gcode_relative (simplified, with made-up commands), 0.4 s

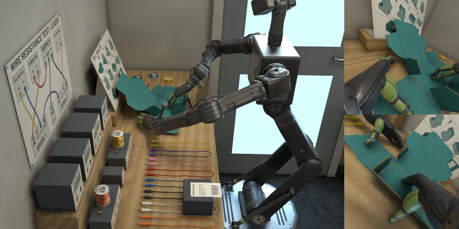R 443 -124 18, -1 -1 -100, 99 16 -1, 96, tips 15 -12 123, 21 106 124, 4 106 125, -12 107 122, -28 104 102. L 568 27 23, -32 -75 -57, -91 42 -5, 96, tips 15 36 106, 21 -130 107, 4 -130 108, -13 -131 105, -30 -123 86. Base. Camera 449 1630 1051, 2 -85 -53, -100 -2 0

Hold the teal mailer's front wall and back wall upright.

T1 G91 G1 X-0.6 Y-0.3 Z-11.9
T2 G91 G1 X-0.6 Y-0.1 Z0.4
